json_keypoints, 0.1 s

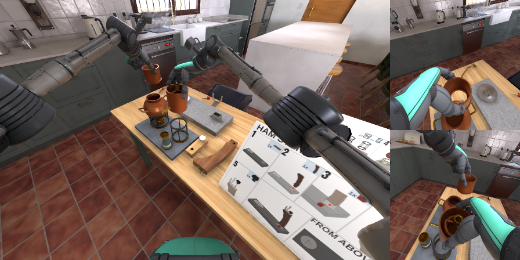R 646 81 1015, -29 38 -88, 73 68 5, 88, tips 14 -7 124, 20 95 126, 4 98 126, -13 95 123, -28 93 108. L 774 209 1057, 33 -35 -88, -74 -68 0, 68, tips 15 -7 125, 23 -90 125, 6 -90 125, -10 -43 56, -22 -41 51. Base. Head 0 38. Camera 141 -1 1291, 70 0 -71, 0 -100 0
{"right": {"points": [681.2, 35.6, 1120.6, 606.4, 44.1, 1012.6, 685.5, 117.9, 1018.0], "thumb": [14.4, -6.7, 124.4], "index": [20.4, 95.1, 126.0], "middle": [3.9, 98.1, 125.5], "ring": [-12.5, 94.6, 122.7], "little": [-28.0, 93.1, 107.6]}, "left": {"points": [734.7, 251.4, 1162.0, 741.8, 179.2, 1056.8, 806.5, 238.8, 1057.0], "thumb": [15.1, -7.0, 124.6], "index": [23.5, -90.1, 125.0], "middle": [6.1, -89.9, 125.0], "ring": [-10.5, -43.0, 55.7], "little": [-21.9, -41.4, 51.0]}, "base": [0.0, 0.0, 0.000], "head": [-0.001, 0.663]}

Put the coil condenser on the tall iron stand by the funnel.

{"right": {"points": [683.5, 36.3, 1120.2, 614.0, 49.9, 1012.7, 682.1, 113.3, 1017.1], "thumb": [14.5, 30.3, 126.5], "index": [19.8, 75.4, 127.1], "middle": [5.1, 79.5, 124.4], "ring": [-11.7, 89.5, 122.4]}, "left": {"points": [736.8, 252.6, 1160.8, 749.2, 185.2, 1055.7, 803.1, 234.7, 1055.7], "thumb": [17.7, -38.4, 120.4], "index": [21.8, -73.4, 124.3], "middle": [5.8, -75.5, 123.3], "ring": [-10.7, -43.3, 55.2], "little": [-21.1, -40.6, 51.8]}, "base": [-18.6, -22.5, 0.039]}
